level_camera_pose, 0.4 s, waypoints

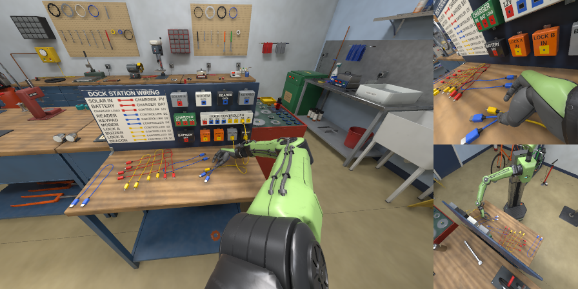R -7 564 607, -68 64 -36, -43 5 90, 16, tips 15 25 124, 15 69 125, 6 44 74, -10 40 66. Base. Head -60 36. Camera 606, 0 58 81, 100 0 0
R498641402432564464457505590016t500500500i500500500m500500500r500500500 B500500500 E500500

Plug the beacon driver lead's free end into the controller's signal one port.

R489646398432567471463503593016t500501500
